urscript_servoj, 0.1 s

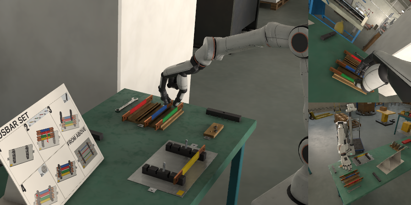R joints 4 13 102 17 33 -45, 704 28 954, 7 2 -100, 96 25 7, 15, tips 21 49 177, 34 85 179, 9 84 178, -14 58 94, -30 56 85. Torso joints 413. Base. Camera -545 1387 1772, 64 -65 -41, -70 -72 4
servoj([0.0625, 0.2185, 1.7808, 0.3027, 0.5738, -0.7940])
rq_move(228)
set_thumb([0.021, 0.049, 0.177])
set_index([0.034, 0.085, 0.179])
set_middle([0.009, 0.084, 0.178])
set_ring([-0.014, 0.058, 0.094])
set_little([-0.030, 0.056, 0.085])
set_torso([0.413])
set_base([0.000, 0.000, 0.0000])

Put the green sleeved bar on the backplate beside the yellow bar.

servoj([0.0932, 0.2785, 1.7519, 0.4168, 0.5897, -0.9789])
set_thumb([0.021, 0.048, 0.176])
set_middle([0.009, 0.085, 0.178])
set_ring([-0.014, 0.058, 0.093])
set_base([0.000, 0.000, 0.0001])
